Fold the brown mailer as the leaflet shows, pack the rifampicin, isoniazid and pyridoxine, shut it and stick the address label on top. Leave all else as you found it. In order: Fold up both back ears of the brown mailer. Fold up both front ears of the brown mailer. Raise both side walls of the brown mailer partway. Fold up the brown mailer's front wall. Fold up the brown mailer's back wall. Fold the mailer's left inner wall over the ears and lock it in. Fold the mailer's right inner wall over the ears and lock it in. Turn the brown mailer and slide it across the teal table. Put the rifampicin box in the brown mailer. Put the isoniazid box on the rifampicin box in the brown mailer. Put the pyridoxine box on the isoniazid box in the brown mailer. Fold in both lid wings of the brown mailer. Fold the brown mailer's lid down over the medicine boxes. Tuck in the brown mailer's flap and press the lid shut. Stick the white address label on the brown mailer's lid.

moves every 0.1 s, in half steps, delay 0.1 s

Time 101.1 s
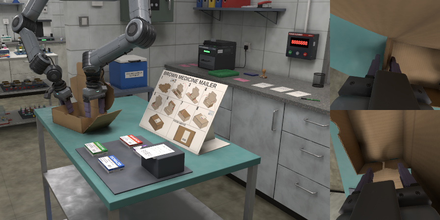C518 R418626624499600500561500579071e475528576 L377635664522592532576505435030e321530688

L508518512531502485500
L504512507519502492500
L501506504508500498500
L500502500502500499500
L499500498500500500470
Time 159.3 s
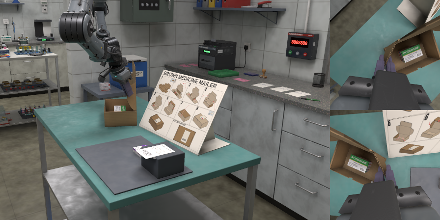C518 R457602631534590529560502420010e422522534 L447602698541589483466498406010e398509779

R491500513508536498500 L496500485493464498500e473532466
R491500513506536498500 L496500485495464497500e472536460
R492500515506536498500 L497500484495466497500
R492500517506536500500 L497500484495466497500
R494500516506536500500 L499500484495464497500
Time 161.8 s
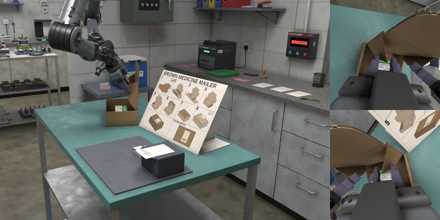C518 R455601649543582538506539408032e411530548 L450601680552582476521461410033e390520766

L502500501
hold
hold
R497502484486500496500 L492504515515500502500
R492504467471500494500 L482506530528500504500e486516473
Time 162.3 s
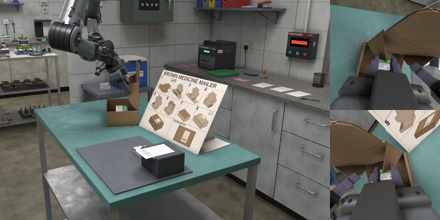C518 R455601646544584532507532406032e410530549 L449601683551584483521468408033e389521765

R491508457468500497500 L478508540533500505500e486516473
R499508452470498496500 L484508546530502504500e487512477
R504506457474490495500 L491506540524508503500e494502493
R503504466480482497500 L491504534520518503500e506492513
R503502476489474497500 L495502524513526500500
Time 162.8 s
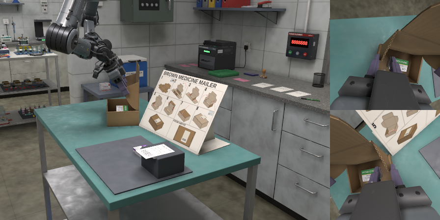C518 R454602635545588516518509402031e407531552 L446602693548588498512491401032e387522763

R501500481493468498500 L497500518506532500500
R501500483496466499500 L496500516505534503500
R501500483496466499514 L493500519505536503514
R487500464494466500500 L477500528504536501500
R476500453494464502500 L462500540504536501500
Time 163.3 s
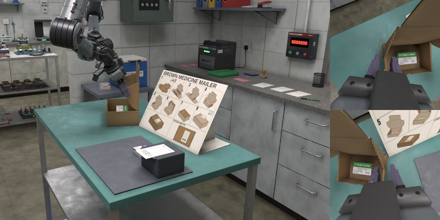C518 R454602630540588525545504411031e415524538 L443602698545588488482495402032e393512776

R480500454496464501500e547448434 L469500538505536503500
R499500463496464501500e551454446 L489500532505534503500
R513500473496464501500e548458457 L502500529505534503500
R515500479496464501500e546462466 L507500525503536503500
R518500482494464502500e547466474 L515500523503536503500
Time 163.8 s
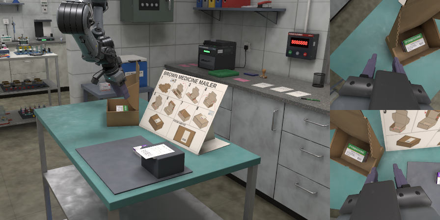C518 R453602620529590533573501432045e428511524 L440602707537590478451499413046e399498787

R521498487496464501500 L516498520502536501500
R521498492502466501500 L517498514498534499500
R517498495508468500500 L515498510491532496500
R516496499515468500500 L516496504486532496500
R514496504518470499500 L515496502484530494500
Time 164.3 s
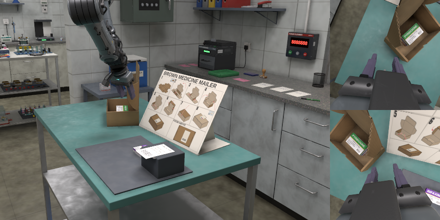C518 R458602618518588544591503458045e438504519 L444602710530588463425497434046e405490791

R514496506520470498500 L516496499481530493500
R512496507521470500500 L516496497481530493500
R517496508520470498500 L518496497481530493500
R517496508518468499500 L518496497481530493500
R515496510518468499500 L517494495483530492500
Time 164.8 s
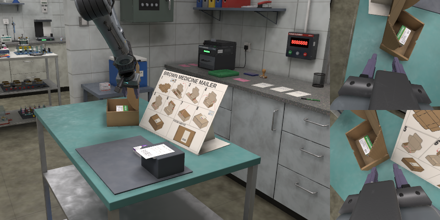C518 R462601620503578563599507487045e444501518 L449601710521578441409493458046e408488793

R515494510520470498500 L519494494483530492500
R513494509520470498500 L517496495481532493500
R515496510518470499500 L515496496481532493500
R517496509518470499500 L518494497481530493500
R515496508518472499500 L518496497484528494500
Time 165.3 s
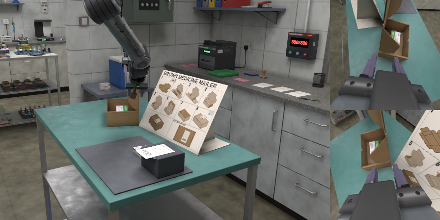C518 R467599623484565574598504517045e451504521 L454599709507565424401496488046e414493791

R508496506511482501500 L510498497491518496500
hold
R498502501500500500500
R499502498 L500500500
hold
